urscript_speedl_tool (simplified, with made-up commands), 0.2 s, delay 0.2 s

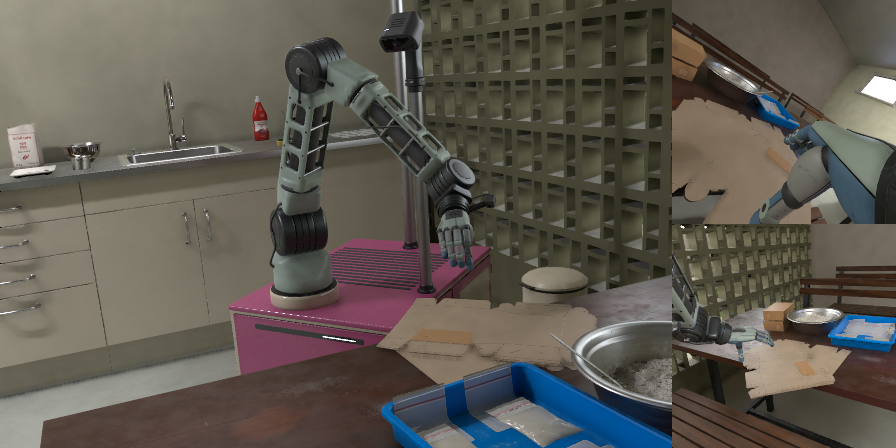R 224 384 1234, 6 91 -40, -23 -38 -90, 81, tips 13 -10 103, 18 89 104, 3 90 105, -11 90 102, -24 88 86. Camera 478, -2 22 97, 100 8 0

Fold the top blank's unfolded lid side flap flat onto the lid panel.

speedl(in_tool([0.015, -0.010, 0.013, 0.04, -0.06, -0.07]), a=5)
rq_move(0)
set_thumb([0.000, 0.000, 0.000])
set_index([0.000, 0.000, 0.000])
set_middle([0.000, 0.000, 0.000])
set_ring([0.000, 0.000, 0.000])
set_little([0.000, 0.000, 0.000])
